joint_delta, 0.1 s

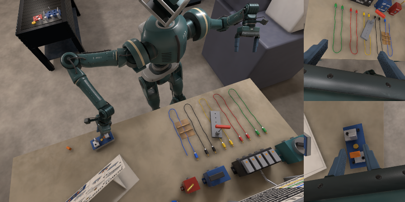R joints 60 117 -88 124 -124 72 115, 204 -601 121, -3 -50 -87, -100 7 -1, 36. L joints -11 60 53 133 -80 91 11, 343 339 321, 58 -45 -68, -42 -88 23, 110. Torso joints 484. Base. Camera 667 -466 1025, -45 22 -87, 56 83 -7

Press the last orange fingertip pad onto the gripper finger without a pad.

R498555508468528434383500 B500500500
